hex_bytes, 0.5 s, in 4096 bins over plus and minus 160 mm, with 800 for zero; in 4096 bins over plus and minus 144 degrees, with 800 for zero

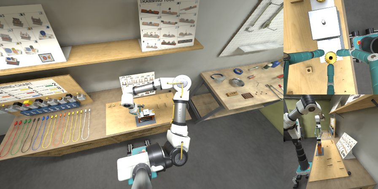R -30 845 322, 24 97 5, -45 15 -88, 31, tips 0 -23 199, 18 10 199, -19 11 199. Base. Camera 1074, 0 84 54, 100 0 0

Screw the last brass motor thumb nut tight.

8007FE7FA7FD8004A4CDB8007F47FE81680C8007F480E7FF800800800
